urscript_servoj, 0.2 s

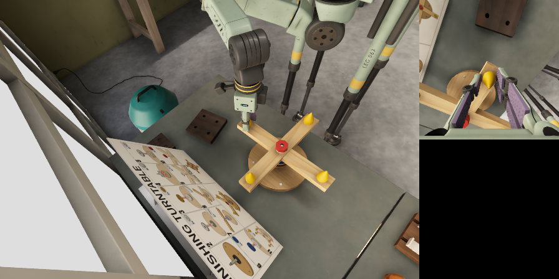R joints 61 109 -75 120 -66 93 122, 614 23 118, 0 -1 -100, -86 -51 0, 31. Torso joints 568. Base. Camera 914 292 661, -27 -47 -84, -73 67 -14
servoj([1.0655, 1.9015, -1.3079, 2.1009, -1.1575, 1.6248, 2.1259])
rq_move(189)
set_torso([0.568])
set_base([0.000, 0.000, 0.0000])

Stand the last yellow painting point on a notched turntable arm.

rq_move(175)
